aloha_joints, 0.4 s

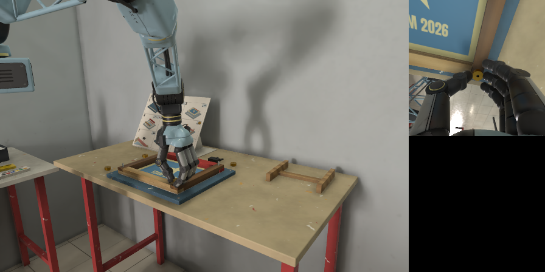R joints 63 82 56 124 75 -58 -58, 534 -118 69, 1 -3 -100, 52 -85 3, 21, tips 0 -21 175, 30 19 178, 0 23 178, -30 20 178. Torso joints 775. Camera 168 -948 433, 48 84 -25, 86 -50 -2
[1.104, 1.425, 0.973, 2.167, 1.310, -1.017, -1.019, 0.14, 0.000, -0.021, 0.175, 0.030, 0.019, 0.178, 0.000, 0.023, 0.178, -0.030, 0.020, 0.178, 0.775]

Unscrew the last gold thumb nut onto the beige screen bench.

[1.068, 1.355, 0.912, 2.173, 1.331, -0.911, -1.703, 0.03, 0.000, -0.009, 0.171, 0.030, 0.014, 0.176, 0.000, 0.014, 0.176, -0.030, 0.015, 0.176, 0.774]
